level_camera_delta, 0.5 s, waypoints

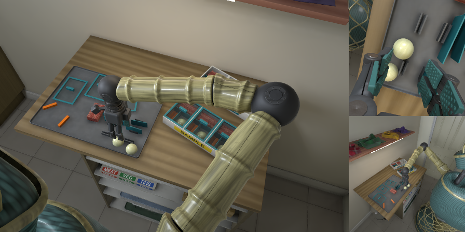R -163 869 546, 0 100 -2, 26 2 97, 55. Base. Camera 954, 4 82 58, 100 -5 0

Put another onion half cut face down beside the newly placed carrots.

R484510492501487500500 B500500500
